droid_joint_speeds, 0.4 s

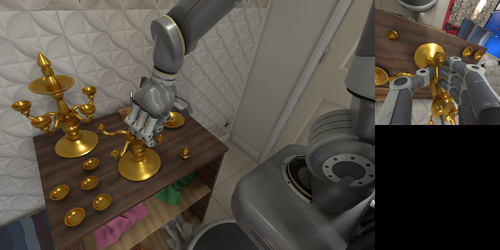R joints -23 6 3 130 5 40 -102, 433 224 197, 9 21 -97, -28 94 18, 6, tips 0 -17 176, 30 12 178, 0 13 178, -30 14 177. Torso joints 736. Base. Camera 57 399 571, 59 -50 -63, -59 -80 8

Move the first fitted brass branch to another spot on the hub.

[-0.01, -0.21, -0.02, 0.00, -0.15, 0.20, 0.21, 1.00, 0.000, 0.000, 0.000, 0.000, 0.000, 0.000, 0.000, 0.000, 0.000, 0.000, 0.000, 0.000, 0.000, 0.000, 0.000, 0.000]
